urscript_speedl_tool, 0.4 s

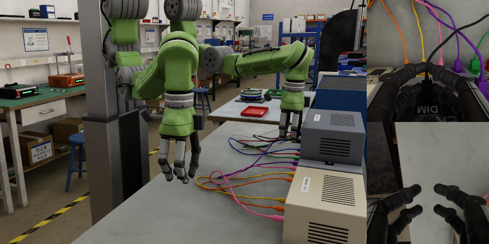R -10 295 691, 0 100 -1, 41 1 91, 18, tips 19 -17 146, 18 17 147, -18 17 146, -18 -17 147. L 333 325 1043, -3 100 2, 46 -1 89, 0, tips 19 2 147, 18 -7 146, -18 -14 146, -18 13 146. Base. Camera 487, 0 25 97, 100 2 0

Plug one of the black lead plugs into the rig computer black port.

speedl(in_tool([-0.003, 0.000, 0.001, 0.00, 0.00, 0.00]), a=5) # right
rq_move(218) # right
set_thumb([0.000, 0.000, 0.000]) # right
set_index([0.000, 0.000, 0.000]) # right
set_middle([0.000, 0.000, 0.000]) # right
set_ring([0.000, 0.000, 0.000]) # right
speedl(in_tool([0.022, -0.001, 0.002, 0.00, 0.00, 0.00]), a=5) # left
rq_move(255) # left
set_thumb([0.000, 0.000, 0.000]) # left
set_index([0.000, 0.000, 0.000]) # left
set_middle([0.000, 0.000, 0.000]) # left
set_ring([0.000, 0.000, 0.000]) # left
set_base([0.000, 0.000, 0.000])
